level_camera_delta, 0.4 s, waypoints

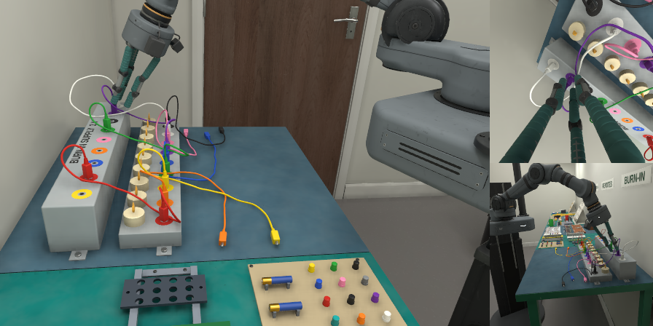R -275 292 905, -43 90 1, 90 43 -2, 22. Base. Camera 415, 3 44 90, 100 -6 0

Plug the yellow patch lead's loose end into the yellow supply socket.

R562424477482511492500 B500500500
